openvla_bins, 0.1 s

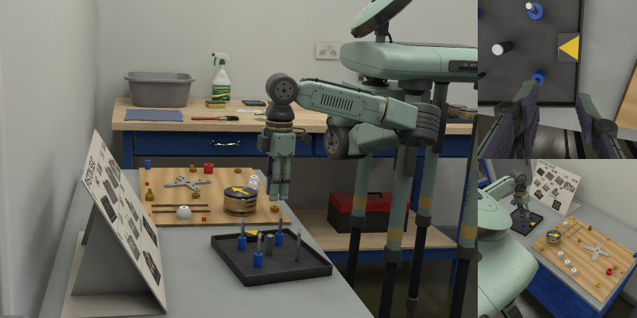R 86 75 1401, -5 97 25, -37 -25 89, 36. Base. Camera 1415, 5 -97 -25

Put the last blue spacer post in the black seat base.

117 124 144 128 128 128 76 128 128 128
